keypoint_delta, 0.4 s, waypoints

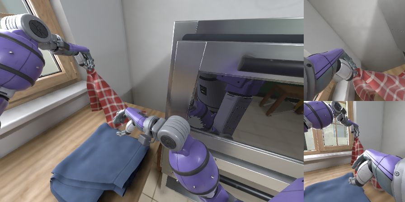R -128 299 262, -73 68 4, -34 -42 84, 31, tips 15 24 124, 21 69 125, 4 70 125, -12 71 121. L -300 150 496, 3 95 32, -19 31 -93, 0, tips 16 -44 121, 19 -58 125, 3 -59 124, -12 -53 122. Base. Head -20 34. Camera 1279, 0 56 83, 100 0 0

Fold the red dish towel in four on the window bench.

Rt500500500m500501500r500501500 L477448479500493520497490520t503480490i500516494m501506497r500500500 B500500500 E500500
